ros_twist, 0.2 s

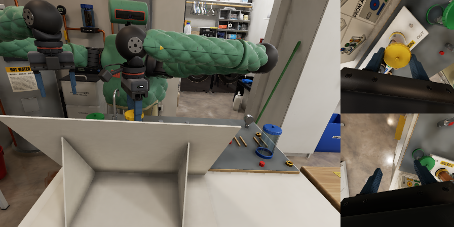R 681 55 1109, 1 0 -100, -71 71 0, 74. L 662 304 1063, 0 0 -100, -74 -68 0, 57. Base. Camera 1135 521 1314, -88 -19 -43, -24 97 6

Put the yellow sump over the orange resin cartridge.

right_twist: {linear: {x: 0.000, y: 0.000, z: 0.000}, angular: {x: 0.00, y: 0.00, z: 0.00}}
right_gripper: {position: 0.074}
left_twist: {linear: {x: 0.000, y: 0.000, z: 0.000}, angular: {x: 0.00, y: 0.00, z: 0.00}}
left_gripper: {position: 0.072}
cmd_vel: {linear: {x: 0.000, y: 0.000}, angular: {z: 0.00}}
